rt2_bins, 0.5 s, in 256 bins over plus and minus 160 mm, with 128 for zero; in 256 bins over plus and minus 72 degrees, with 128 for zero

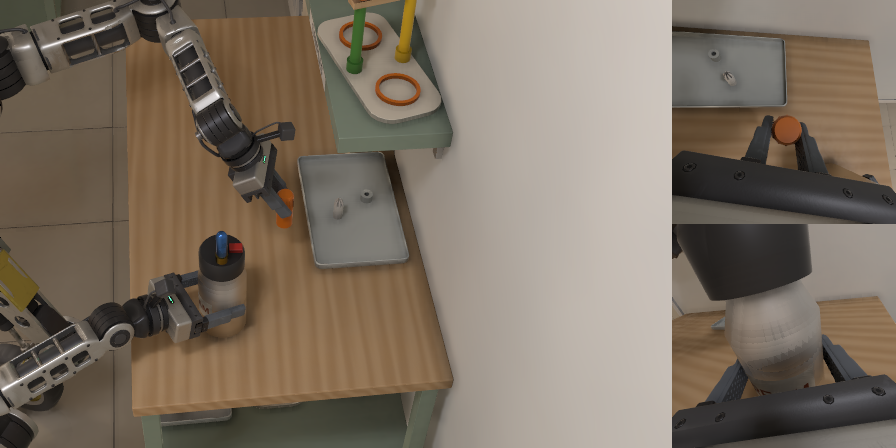R 544 81 78, 62 77 -17, 78 -63 0, 81. L 585 246 159, 53 14 -84, 26 -97 1, 28. Camera 998 -905 1475, -18 64 -74, 94 34 7

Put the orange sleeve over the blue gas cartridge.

0 128 128 128 128 128 128 90 122 67 200 128 128 148 209
